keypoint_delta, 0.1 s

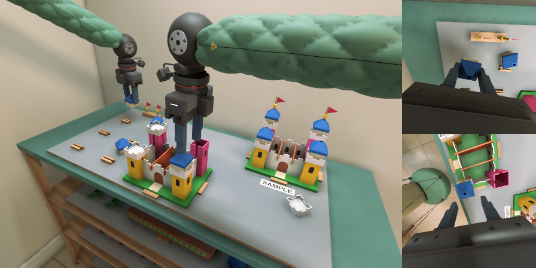R -14 252 396, -1 100 -1, 49 1 87, 54. L -277 332 831, 0 100 1, 79 0 -61, 42. Base. Camera 441, 2 51 86, 100 -5 0

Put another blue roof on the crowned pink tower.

R550503494490500505508500494 L532471446498501503503501494 B500500500
